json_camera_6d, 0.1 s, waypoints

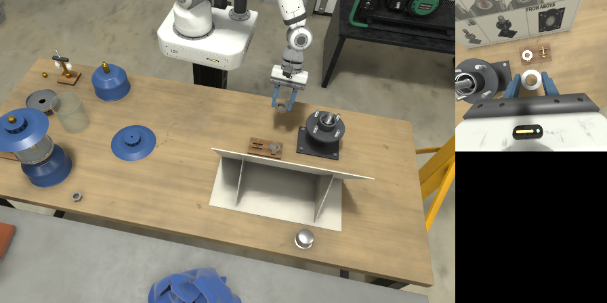R 180 -156 1115, -14 82 56, -96 -25 12, 44. Base. Camera 989, 4 -56 -83
{"arm": {"position": [0.180, -0.156, 1.115], "rotation": [-0.237, 0.517, -0.823, -0.961, -0.248, 0.122], "gripper": 0.044}, "base": [0.000, 0.000, 0.000]}

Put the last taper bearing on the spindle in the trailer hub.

{"arm": {"position": [0.229, -0.156, 1.093], "rotation": [-0.175, 0.531, -0.829, -0.978, -0.192, 0.083], "gripper": 0.034}, "base": [0.000, 0.000, 0.000]}
